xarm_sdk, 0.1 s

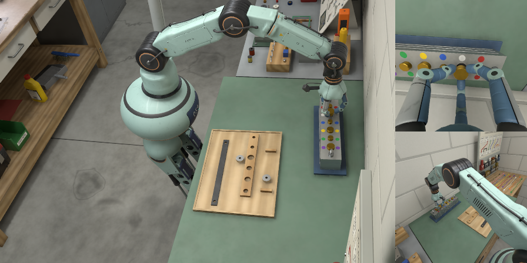R 646 -52 96, -1 0 -100, 40 92 -1, 24, tips 0 -20 146, 17 9 146, -18 10 146. Base. Camera 614 -1221 1270, -27 63 -72, 96 23 -16
arm.set_servo_cartesian([646.5, -51.9, 96.1, -179.6, -0.5, 156.5])
arm.set_gripper_position(143)
arm.move_thumb(0.0, -19.8, 146.1)
arm.move_index(17.0, 9.1, 145.7)
arm.move_middle(-18.0, 10.4, 145.6)
base.move(0.0, 0.0, 0.0)

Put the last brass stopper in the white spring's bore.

arm.set_servo_cartesian([645.6, -50.6, 91.2, -179.6, -0.5, 156.5])
arm.set_gripper_position(55)
arm.move_thumb(0.0, -10.1, 142.0)
arm.move_index(6.0, 2.3, 139.8)
arm.move_middle(-7.1, 3.5, 139.9)
base.move(0.0, 0.1, 0.0)
